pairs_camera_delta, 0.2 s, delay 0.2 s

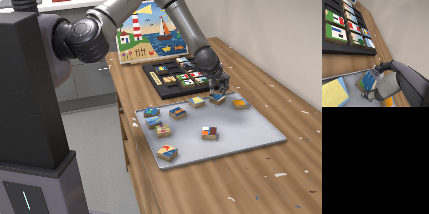R 208 -48 1195, 6 86 51, 66 -41 62, 50, tips 13 8 105, 20 71 105, 6 71 105, -8 34 55. Base. Camera 610, -5 -86 -51

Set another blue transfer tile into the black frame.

position x=+0 y=+10 z=+5 rotation rx=+0.0 ry=+0.0 rz=+0.0 grip=+1 thumb thumb_x=+0 thumb_y=+0 thumb_z=+0 index index_x=+0 index_y=+0 index_z=+0 middle middle_x=+0 middle_y=+0 middle_z=+0 ring ring_x=+0 ring_y=+0 ring_z=+0
